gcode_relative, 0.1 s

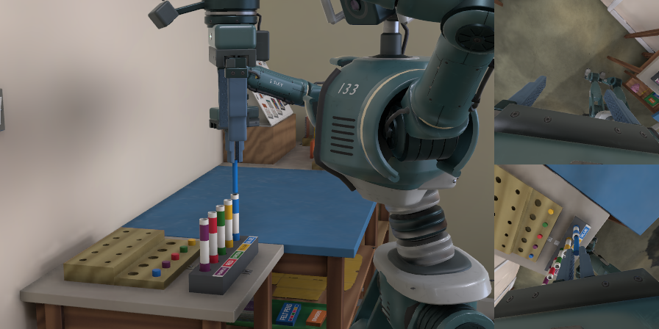R 266 -433 238, 0 0 -100, -92 -39 0, 11. L 358 402 436, 0 0 -100, 0 -100 0, 110. Base. Camera 451 1312 563, -12 -97 -19, -99 12 -1

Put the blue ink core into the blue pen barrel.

T1 G91 G1 X0.5 Y-0.5 Z-3.5 A0.0 B0.0 C0.0 S7.2
